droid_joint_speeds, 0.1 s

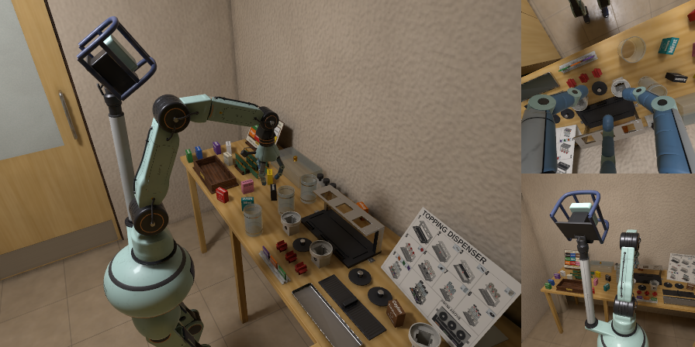R joints -5 12 96 0 68 -40, 466 41 348, 0 0 -100, 70 71 0, 54, tips 0 -41 147, 27 16 147, -27 16 147. Torso joints 318. Base. Camera 28 -1118 1130, 28 80 -53, 93 -36 -5

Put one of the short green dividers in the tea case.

[0.04, -0.01, 0.01, 0.02, 0.00, -0.05, 0.76, 0.000, 0.041, 0.000, -0.020, -0.008, 0.000, 0.019, -0.007, 0.000, 0.000, 0.009, 0.103, 0.11]
